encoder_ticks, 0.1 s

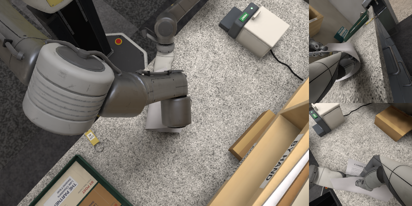R joints 108 27 -132 102 146 -23 29, 501 -34 111, -72 7 -70, 66 39 -64, 0, tips 18 45 134, 18 57 136, 7 49 68, -11 47 60. L joints 56 42 -114 116 -17 -47 77, 434 30 -22, 23 2 -97, -47 88 -9, 36, tips 32 -108 96, 29 -155 104, 5 -166 110, -19 -156 106. Torso joints 849. Camera 623 -233 953, -15 17 -97, 75 66 -1
3282,2350,549,3208,3705,1790,2379,0,18,45,134,18,57,136,7,49,68,-11,47,60,2686,2525,751,3367,1859,1518,2926,36,32,-108,96,29,-155,104,5,-166,110,-19,-156,106,849

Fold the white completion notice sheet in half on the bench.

3219,2346,613,3115,3668,1650,2411,0,19,57,130,20,42,131,7,48,68,-11,46,60,2689,2522,747,3367,1866,1513,2922,36,31,-107,98,29,-154,105,5,-165,111,-19,-156,106,849
